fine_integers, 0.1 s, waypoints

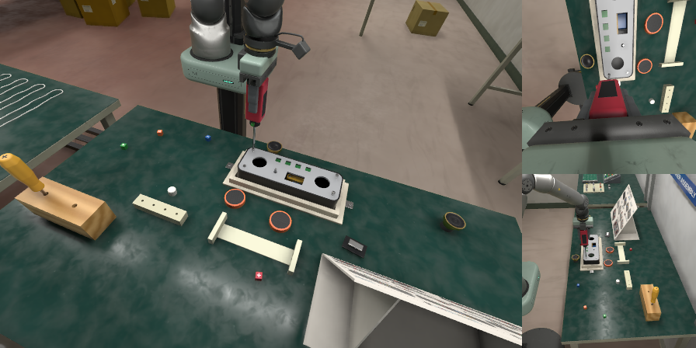R 399 319 221, 0 -1 -100, 100 -1 0, 42. Base. Camera 888 486 550, -63 -18 -76, -34 94 6
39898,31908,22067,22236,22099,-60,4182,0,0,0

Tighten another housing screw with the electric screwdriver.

39891,31911,21675,22254,22114,-33,3195,2,-17,0
